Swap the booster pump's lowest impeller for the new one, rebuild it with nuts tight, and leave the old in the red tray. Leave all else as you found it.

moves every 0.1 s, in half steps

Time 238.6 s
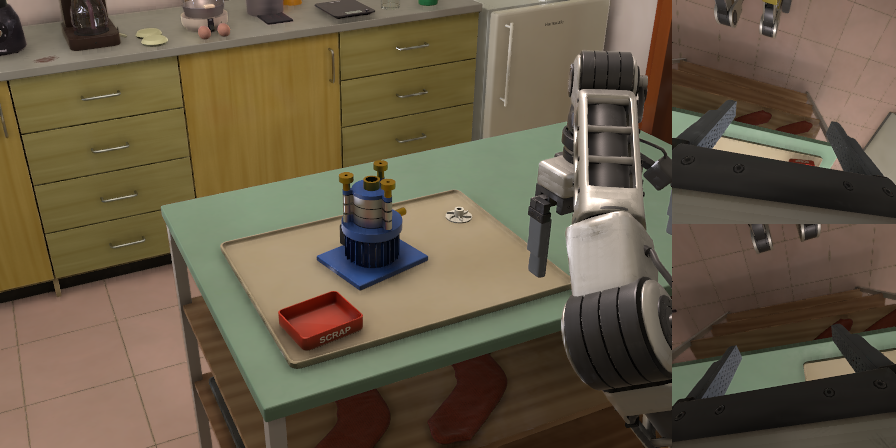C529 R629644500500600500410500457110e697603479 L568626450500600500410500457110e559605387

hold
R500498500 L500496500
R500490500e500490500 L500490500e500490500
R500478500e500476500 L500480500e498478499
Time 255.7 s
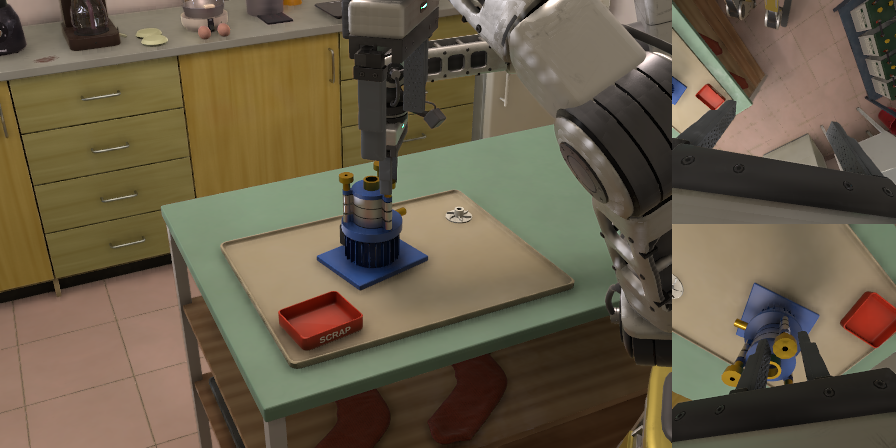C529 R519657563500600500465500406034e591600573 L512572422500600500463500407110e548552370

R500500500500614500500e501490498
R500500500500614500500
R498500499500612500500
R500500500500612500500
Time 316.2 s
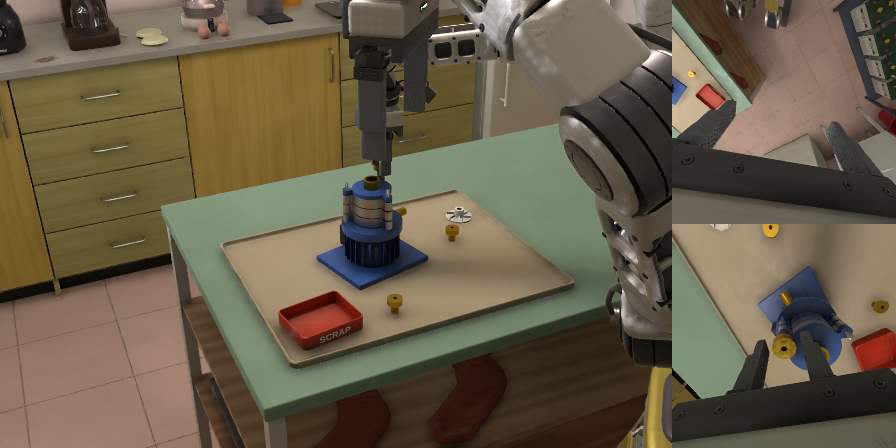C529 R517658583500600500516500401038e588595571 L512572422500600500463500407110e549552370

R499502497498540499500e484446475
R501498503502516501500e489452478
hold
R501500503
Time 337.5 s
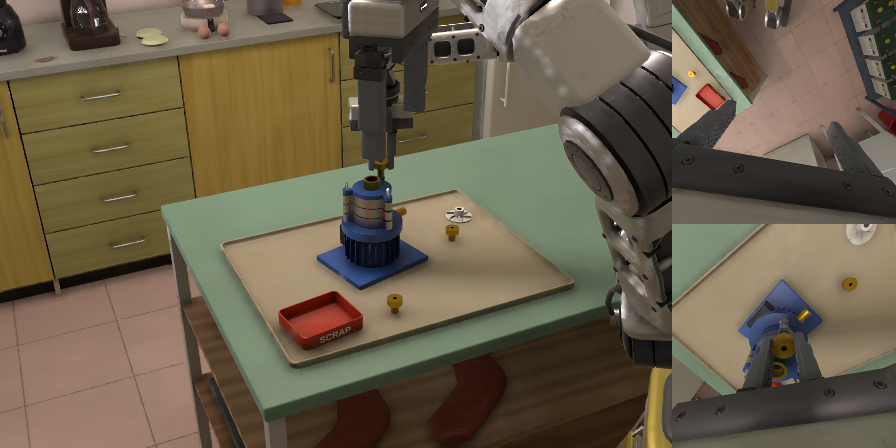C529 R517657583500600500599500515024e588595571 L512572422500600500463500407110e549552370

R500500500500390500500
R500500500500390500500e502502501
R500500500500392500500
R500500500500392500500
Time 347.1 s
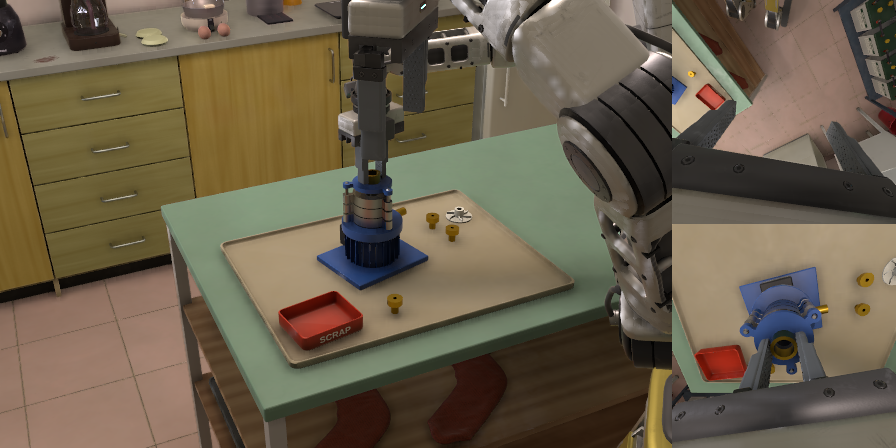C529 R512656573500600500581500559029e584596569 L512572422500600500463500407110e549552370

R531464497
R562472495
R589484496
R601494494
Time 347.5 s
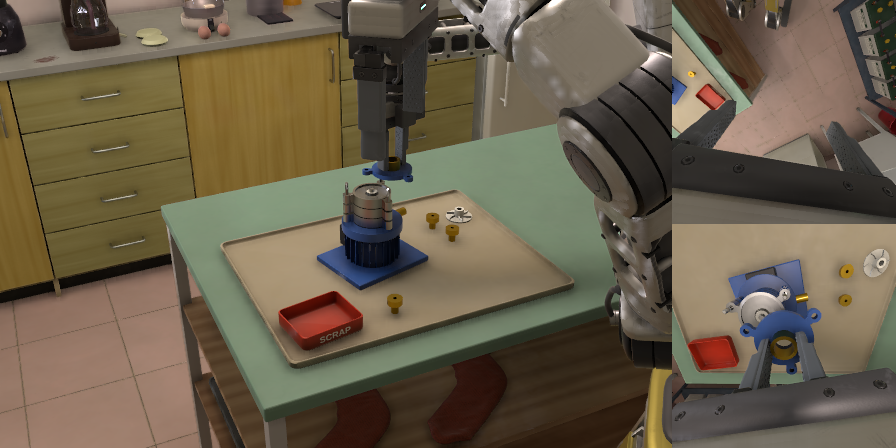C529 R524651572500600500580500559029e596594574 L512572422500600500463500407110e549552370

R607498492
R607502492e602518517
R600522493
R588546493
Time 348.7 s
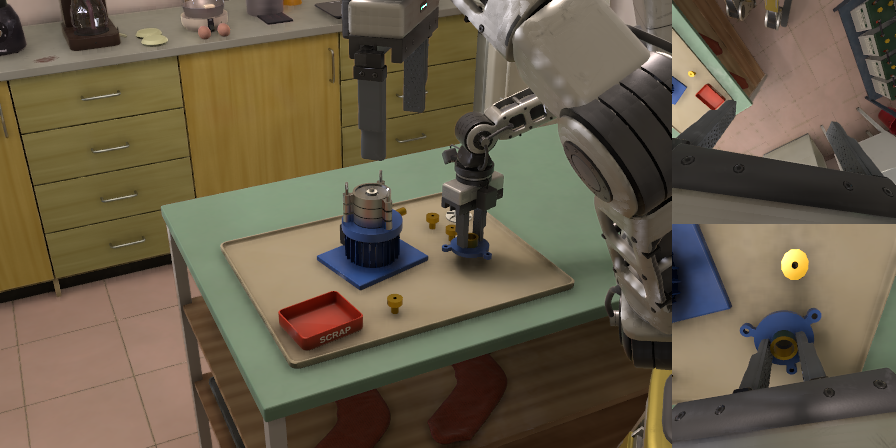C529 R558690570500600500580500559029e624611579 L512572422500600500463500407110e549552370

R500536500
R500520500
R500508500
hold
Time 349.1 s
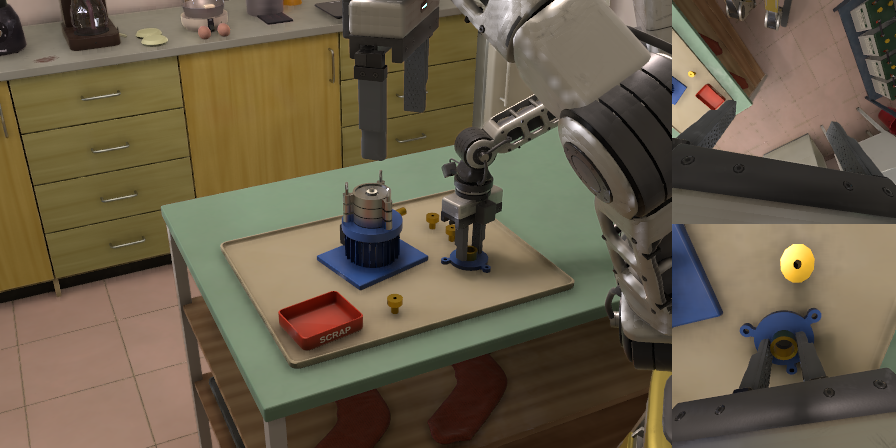C529 R558697570500600500580500559029e623612580 L513572422500600500463500407110e549552370

hold
R500498500 Le508494502
hold
hold
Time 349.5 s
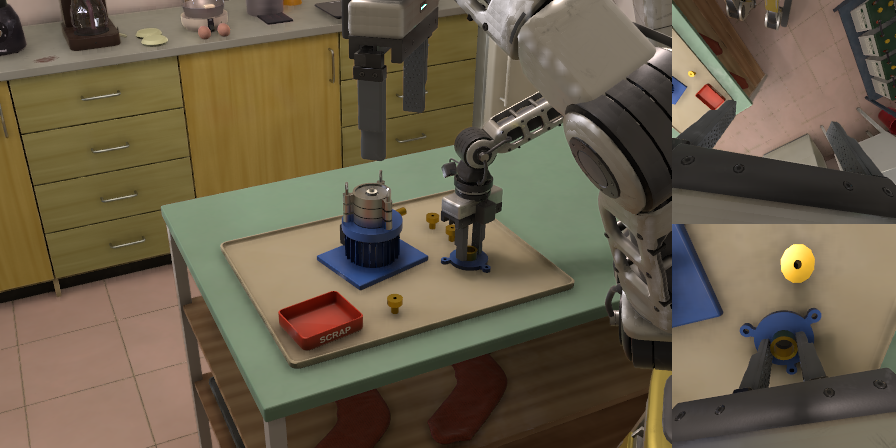C529 R558697570500600500580500559029e623612580 L512572422500600500463500407110e550552371

hold
R500500500500500500515
hold
hold
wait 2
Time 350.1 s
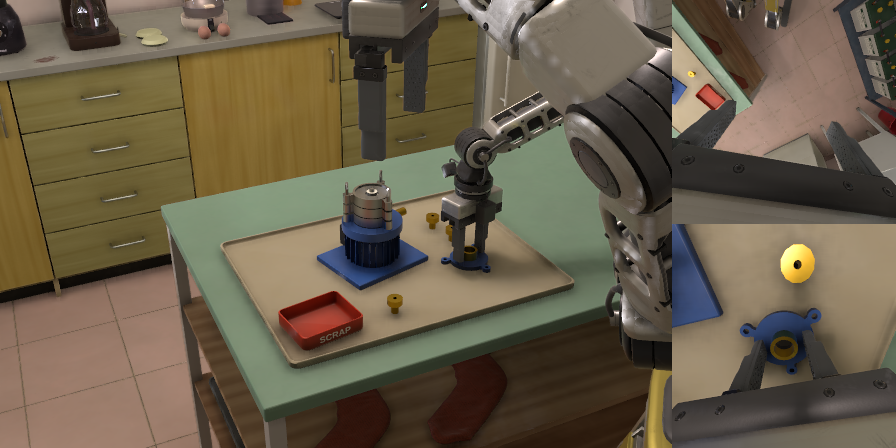C529 R558697570500600500580500559044e623612580 L512572422500600500463500407110e550552371

R500484500
R500460500
R500430500
R500406500
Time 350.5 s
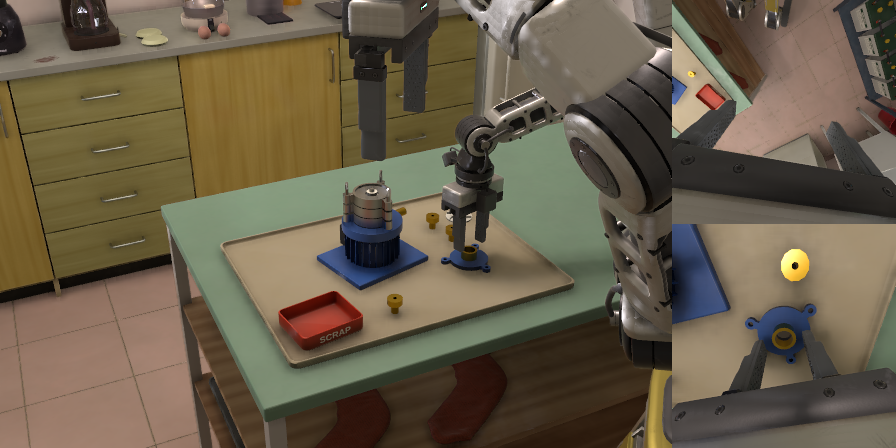C529 R558689570500600500581500559044e626611579 L512572422500600500463500407110e550552371

R496394500
R491392500
R477394501
R462400502501500498540
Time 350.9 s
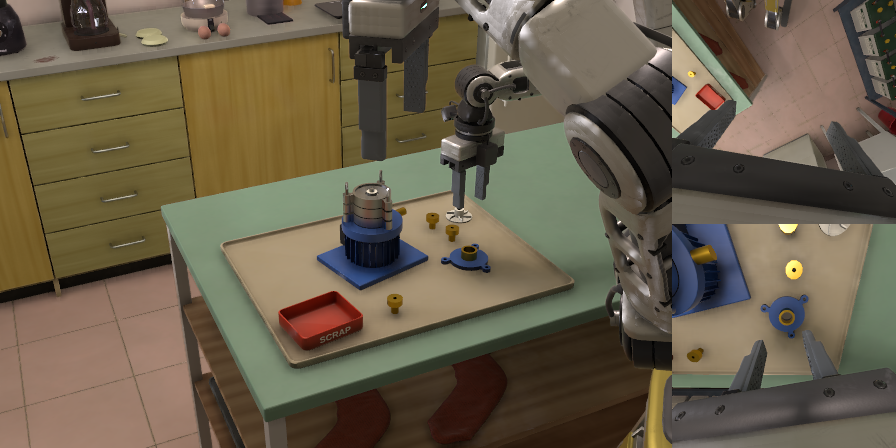C529 R555666570500600500581500559044e627608579 L513572422500600500463500407110e550552371

R436424504e438458500
R413450505e413454496
R398474508e398464490
R391492507e393474483
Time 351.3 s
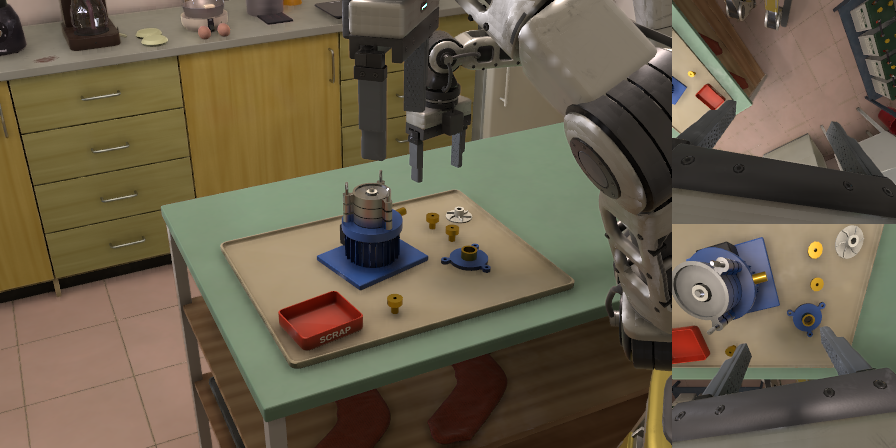C529 R541654571500600500581500559084e610599578 L512572422500600500463500407110e550552371

R391502507
R393504508
R410510506
R436516504
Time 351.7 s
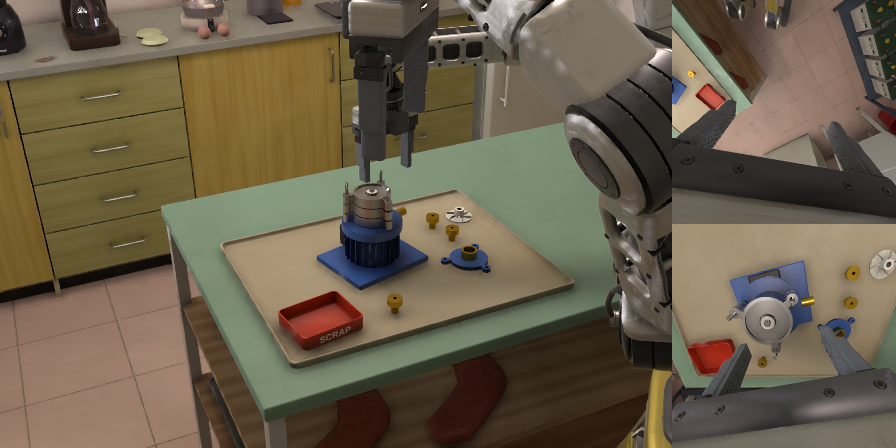C529 R517655572501600500580499559084e588598571 L512572422500600500463500407110e550552371

R469514503
R489506503
hold
hold
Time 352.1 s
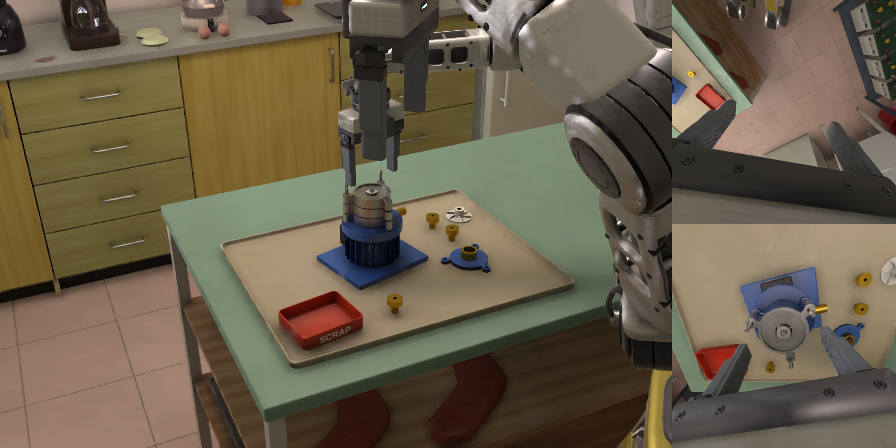C529 R512656572501600500581499559084e584598570 L512572422500600500463500407110e550552371

R500516500
R500532500
R502546501
R502552501
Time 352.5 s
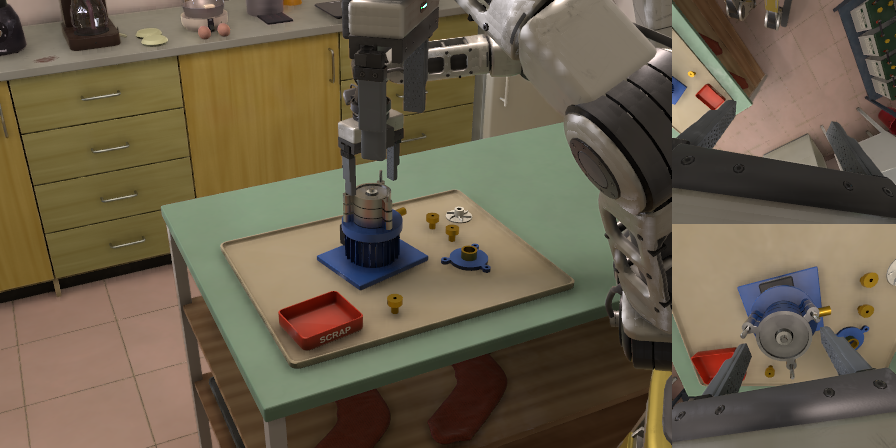C529 R512662572500600500581500559084e584601570 L512572422500600500463500407110e550552371

R500556500
R500554500
R500546500
R500538500
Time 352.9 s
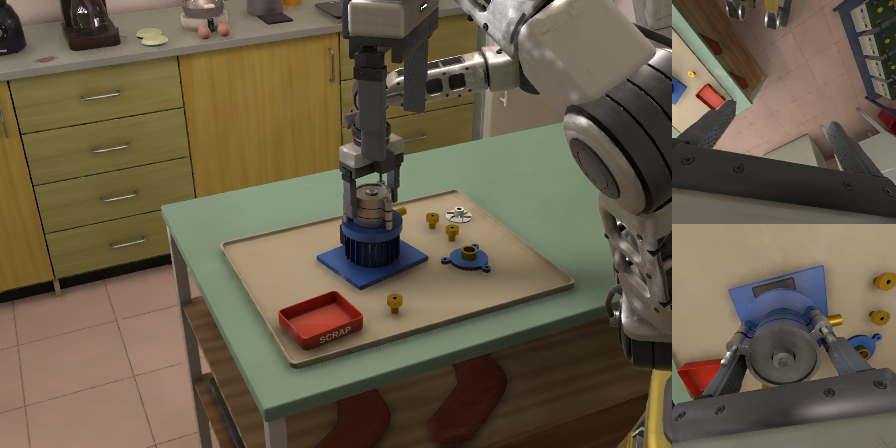C529 R513673572501600500581499559084e583606570 L512572422500600500463500407110e550552371

R498522499499500502500
R500510500
hold
hold
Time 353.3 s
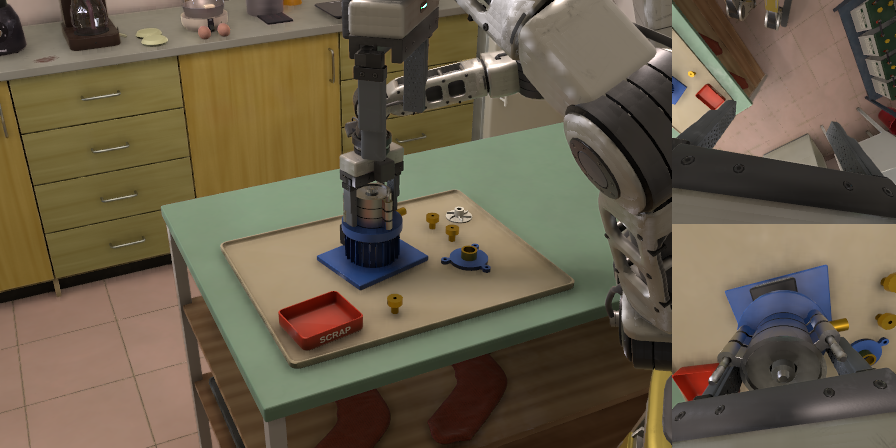C529 R512676572500600500581500559084e583607570 L512572422500600500463500407110e550552371

R500500500500500500472
hold
hold
hold
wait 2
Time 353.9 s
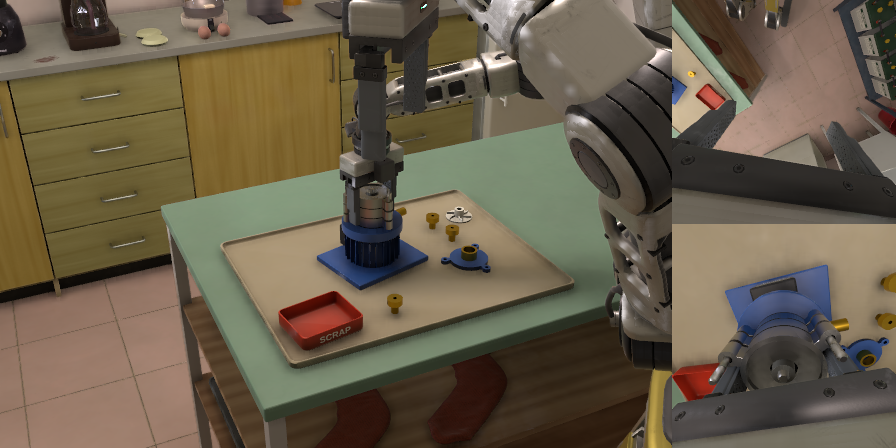C529 R512676572500600500581500559070e583607570 L512572422500600500463500407110e550552371

R500482500
R500466500
R500450500
R500440500e505470498
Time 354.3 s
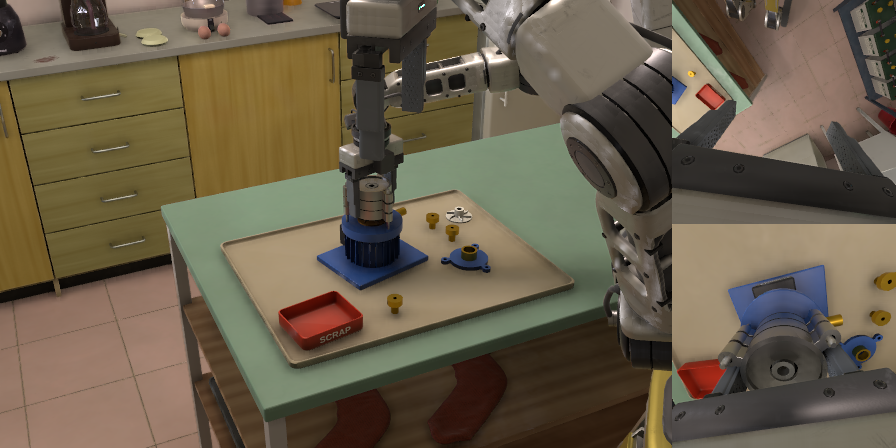C529 R512671572500600500581500559070e584605571 L512572422500600500463500407110e550552371

R498436499
R500428500
R500434500
R502442496
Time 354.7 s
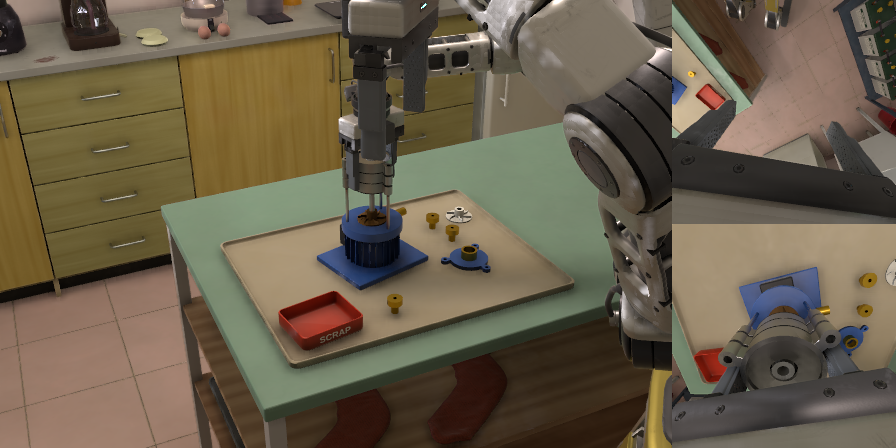C529 R512658573500600500581500559070e585599570 L512572422500600500463500407110e550552371

R512454486
R527462471
R550478450
R568492430
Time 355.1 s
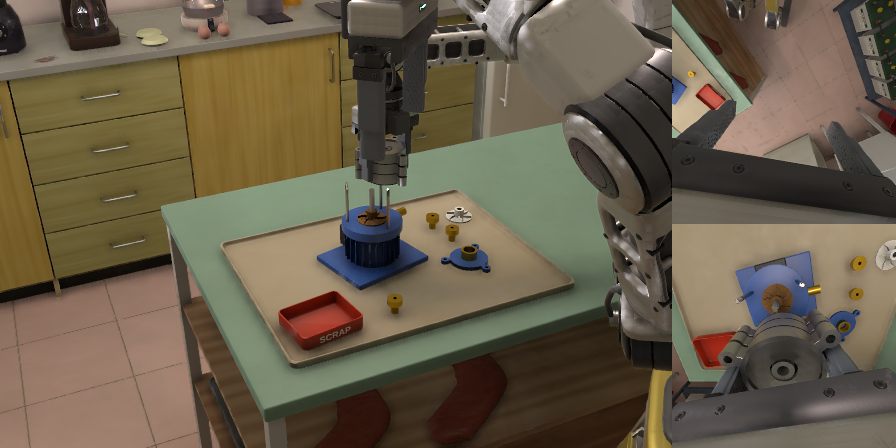C529 R520652565500600500581500559070e590596572 L512572422500600500463500407110e550552371

R575498422
R575502422e550496513
R570520427e540502510
R564542433e532508508
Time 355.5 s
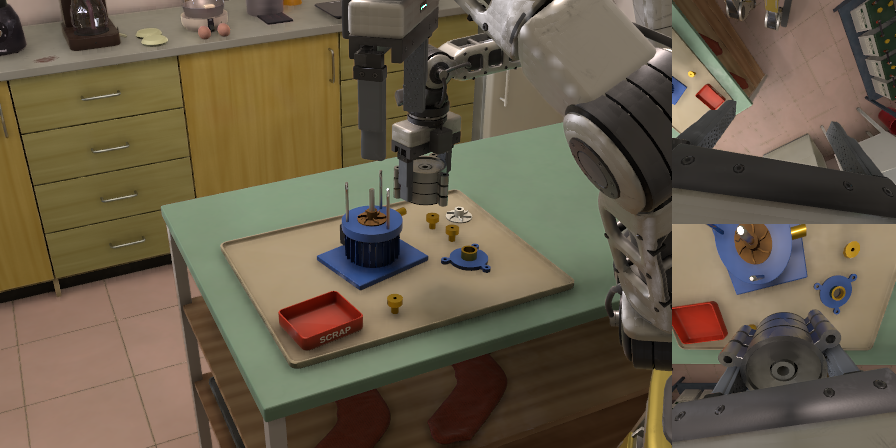C529 R535655549499600500581500559070e602596576 L512572422500600500463500407110e550552371

R548570449
R533590465
R520602481
R511604488
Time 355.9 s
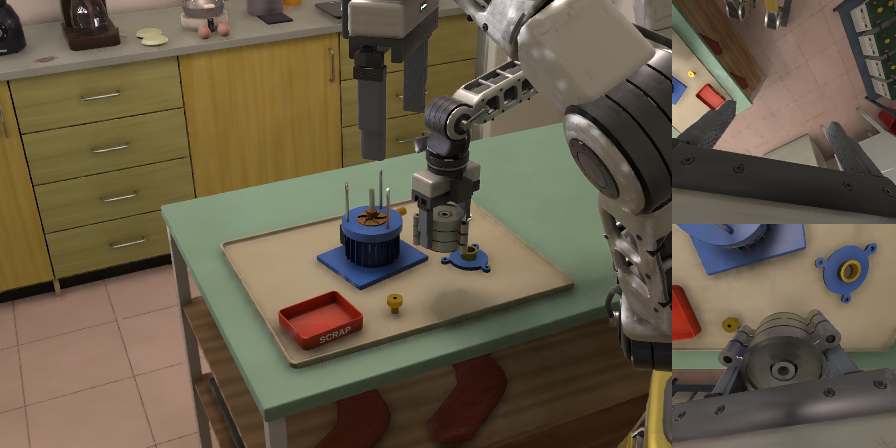C529 R542672543500600500581500559070e603602577 L512572422500600500463500407110e550552371

R506604494
R501598498e472532496
R500580500e477522496
R500558500
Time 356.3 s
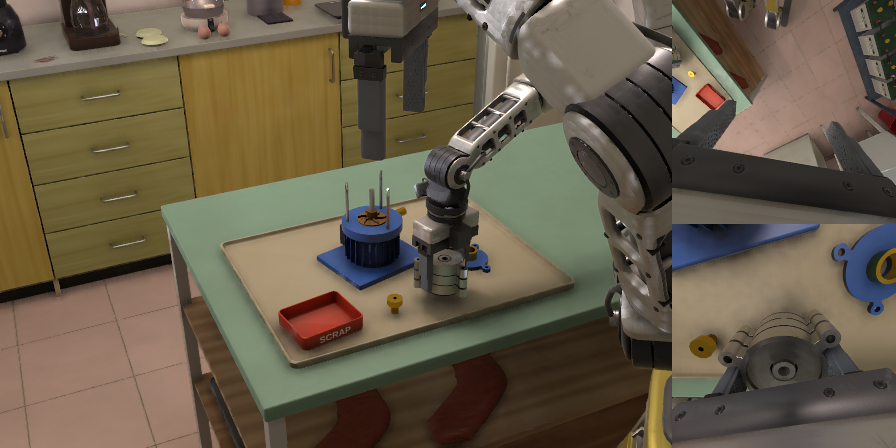C529 R542695542500600500581500559070e598609577 L512572422500600500463500407110e550552371

R500536500
R500520500
hold
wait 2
R500498500
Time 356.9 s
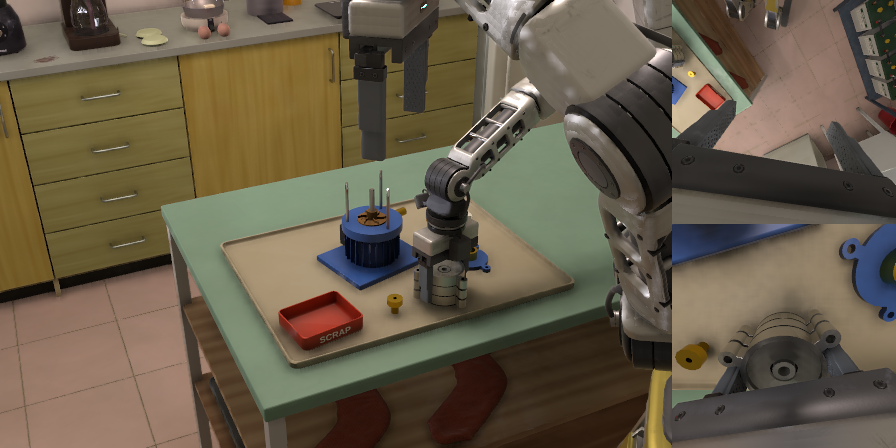C529 R542699542500600500581500559070e597611577 L512572422500600500463500407110e550552371

hold
hold
hold
R500496500
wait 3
R500500500500500500514
hold
hold
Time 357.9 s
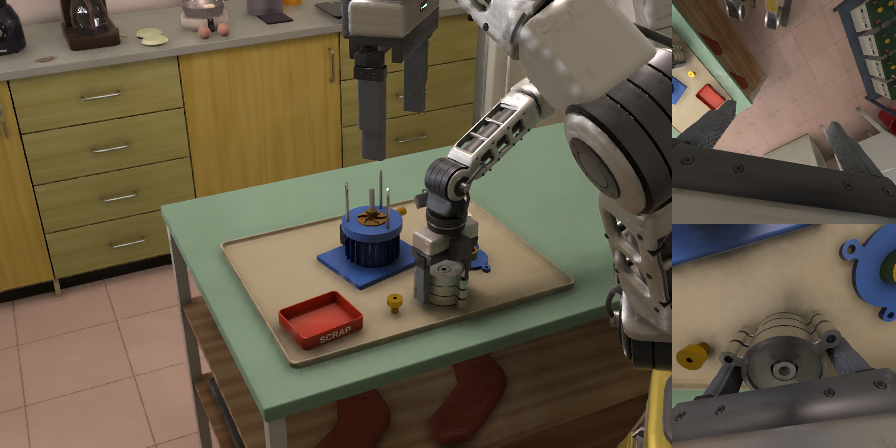C529 R542699542500600500581500559084e597611577 L512572422500600500463500407110e550552371

hold
R500496500
R501478498
R501454498
R500424500
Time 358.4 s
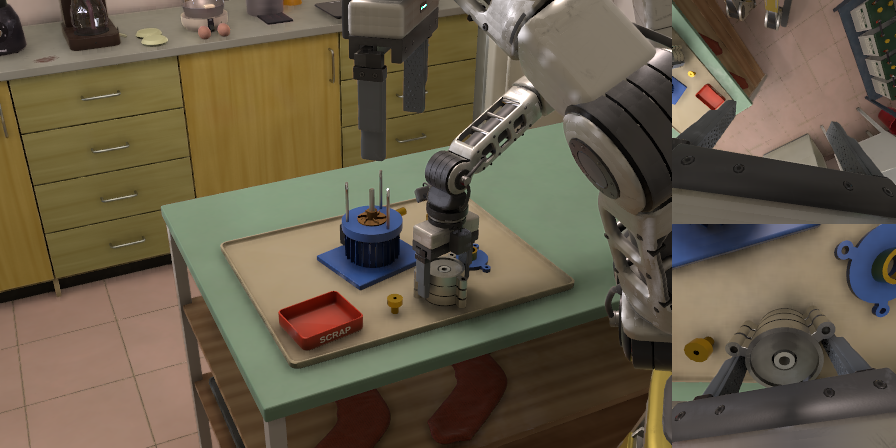C529 R542694542500600500581500559084e599610577 L512572422500600500463500407110e550552371

R500402500
R498392504
R494394506e517458498
R485396515
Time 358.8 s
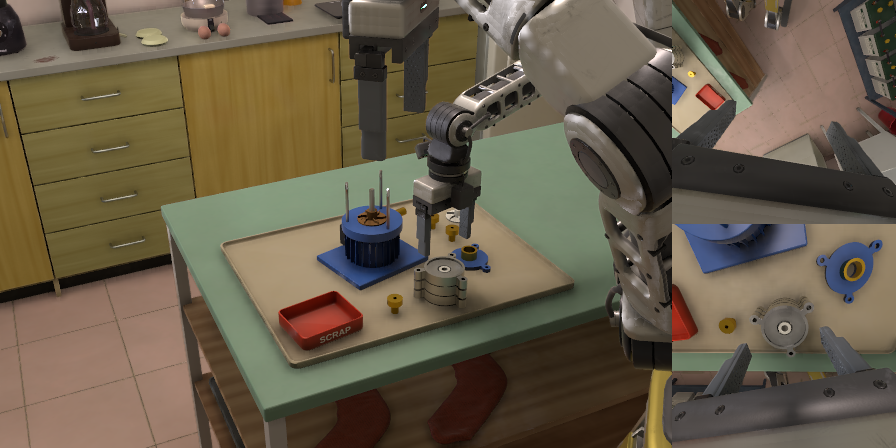C529 R542672543499600500581501559084e604602577 L512572422500600500463500407110e550552371

R474402527501500498460
R457422545500500500460
R442446560500500500460
R431474572500500500480
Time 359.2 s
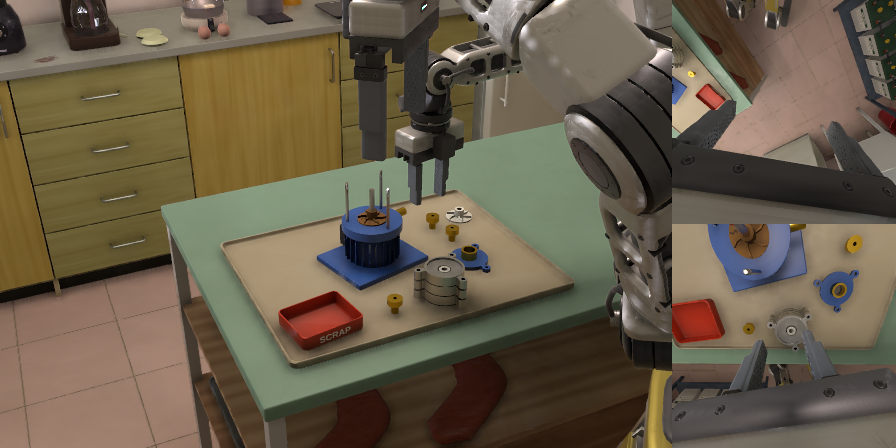C529 R533655551500600500581500559044e601597576 L512572422500600500463500407110e550552371

R426492576
R425502580
R429504575e437500477
R445510559
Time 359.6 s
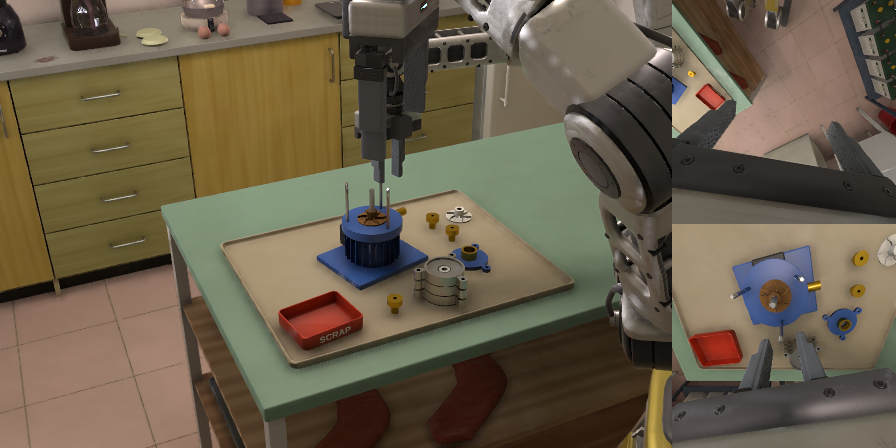C529 R517654567500600499581500559029e589597572 L512572422500600500463500407110e550552371

R463514539
R480512519
hold
hold
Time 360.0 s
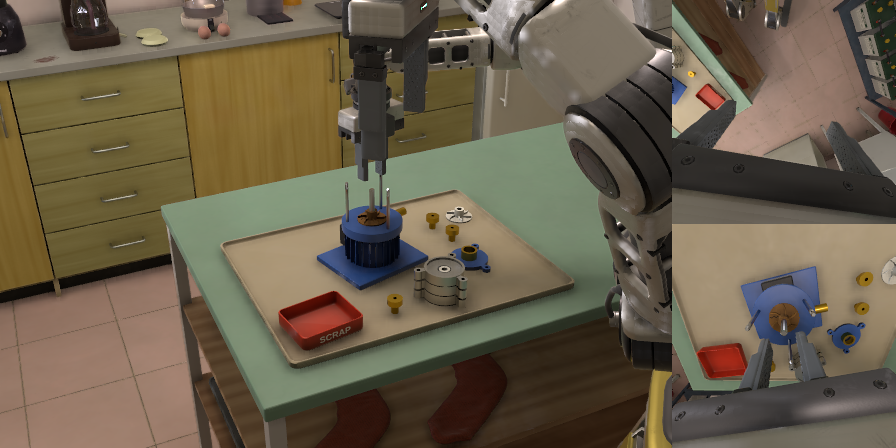C529 R512656572500600499580500559029e584598570 L512572422500600500463500407110e550552371

R502504501
R499516502
R499530502
R500542500
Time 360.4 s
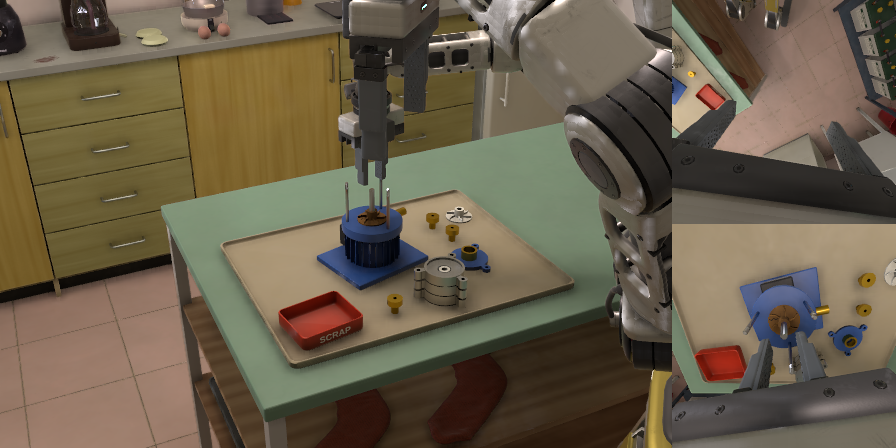C529 R512659573500600500580500559029e584599570 L512572422500600500463500407110e550552371

R500552500
R500554500
R500552500
R500546500
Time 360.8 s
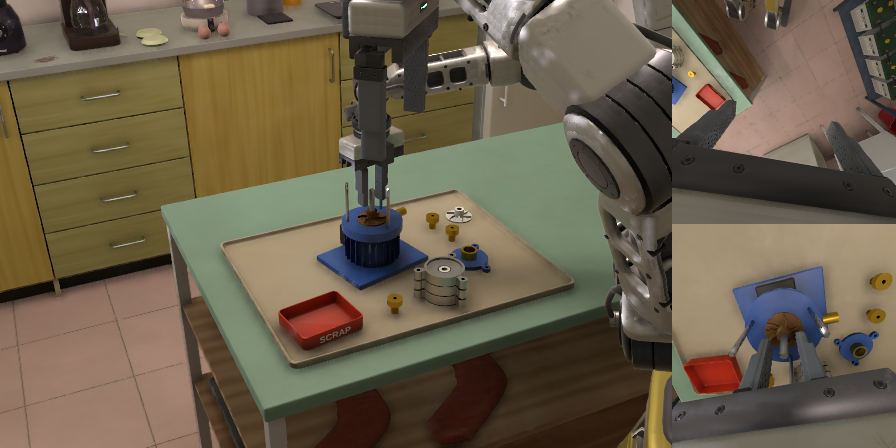C529 R512670573500600500581500559029e584604570 L512572422500600500463500407110e550552371

R500538500
R500522500
R500508500
R500502500
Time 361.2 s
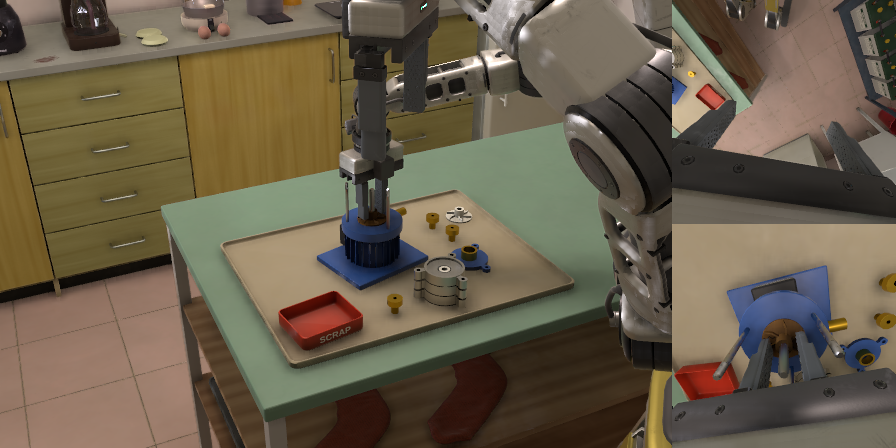C529 R512675573500600500581500559029e583606570 L512572422500600500463500407110e550552371

R500502500500500500484
R500500500
hold
hold
R500500500501500498493
R500500500501500498504
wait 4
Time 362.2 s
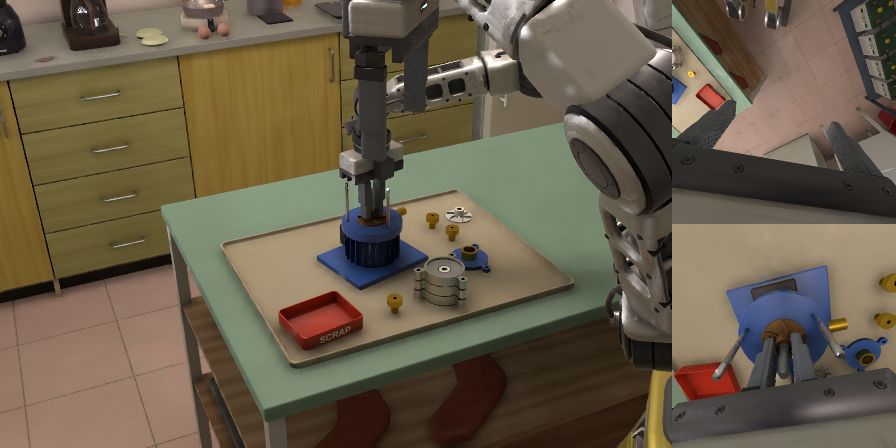C529 R512675573500600500581500559018e583606570 L512572422500600500463500407110e550552371

R500480500
R500460500
R500440500
R500432500
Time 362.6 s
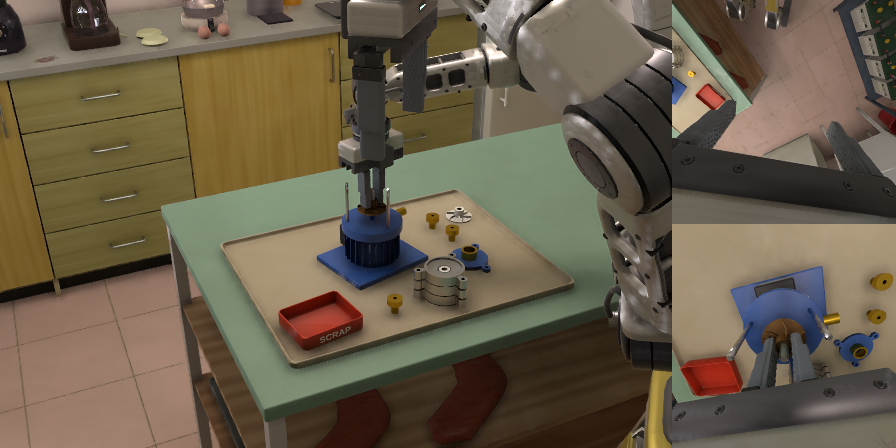C529 R512668573501600500580499559018e583604570 L512572422500600500463500407110e550552371

R500424500
R499426497
R496430491
R491440479e492474489
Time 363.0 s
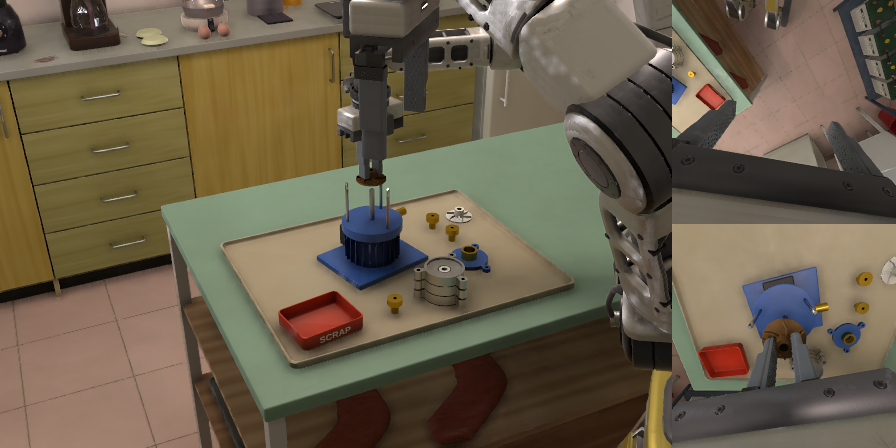C529 R512653571500600500581500559018e584598569 L513572422500600500463500407110e550552371

R476474448e474480481
R458496418e459486471
R452504401e448494465
R451502398e447494460
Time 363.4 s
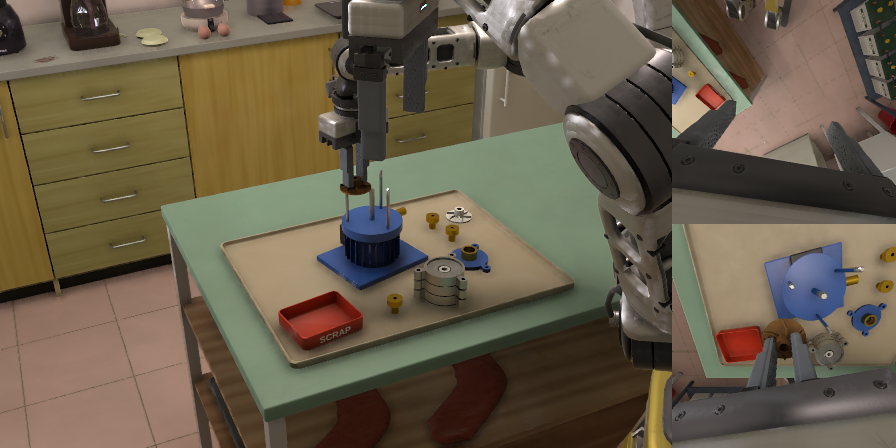C529 R503651554500600501580499559018e576595564 L512572422500600500463500407110e550552371

R452502401
R452502401
R452510401
R453522406
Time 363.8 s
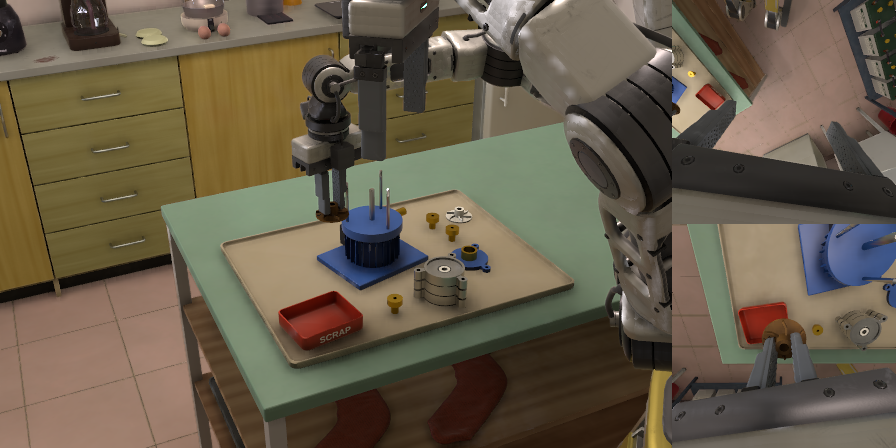C529 R493653532501600501581499559018e564595553 L512572422500600500463500407110e550552371

R460550423499500502500
R470580442
R483600468
R493604485
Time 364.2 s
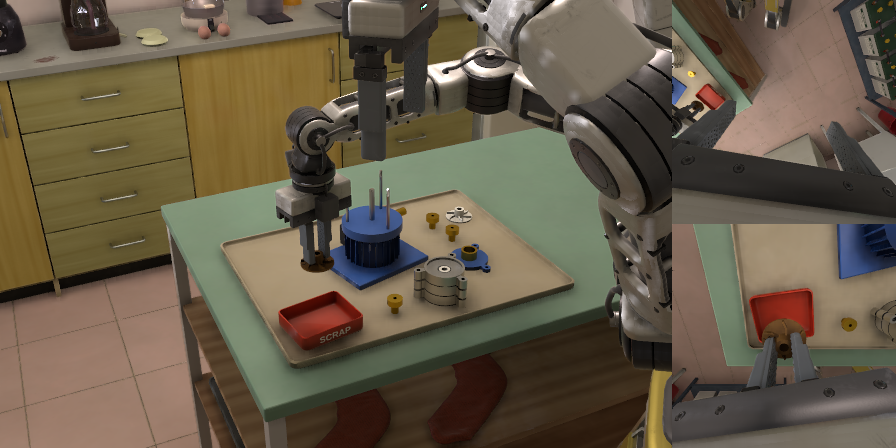C529 R488667522500600500581500559018e556603544 L512572422500600500463500407110e550552371

R498588495
R500562500
R500532500
hold
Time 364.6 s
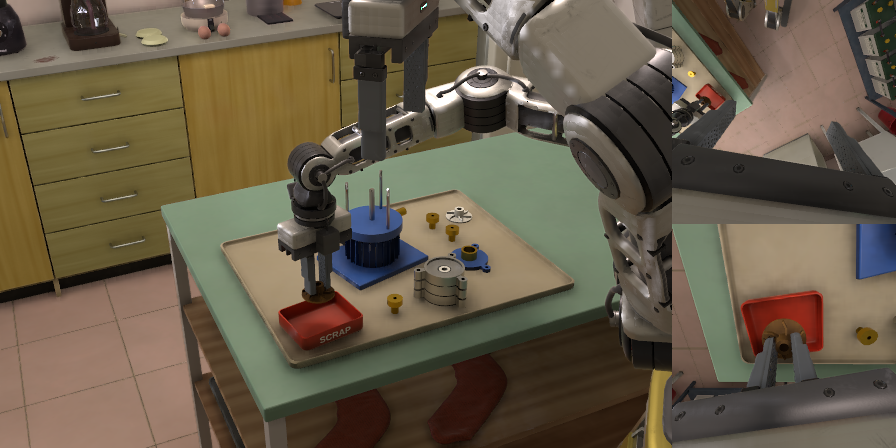C529 R488682521500600500581500559018e555610543 L512572422500600500463500407110e550552371

hold
hold
R501524498
R502550496
R505566496
